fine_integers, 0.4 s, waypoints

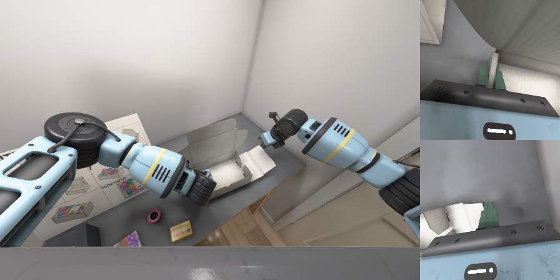R 592 -251 66, 30 12 -95, 37 -93 0, 0. L 460 69 28, 61 21 -77, 38 -92 5, 9. Base. Head 0 47. Camera 166 0 567, 68 0 -73, 0 -100 0
59245,-25106,6565,-29807,-5742,-4972,0,46014,6865,2822,-28146,-5776,-10355,885,0,0,0,-7,8214

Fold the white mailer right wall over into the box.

57842,-22421,10101,-28778,-5555,-8005,15,46069,6709,2813,-27908,-5501,-10268,0,4,4,1,-9,8214
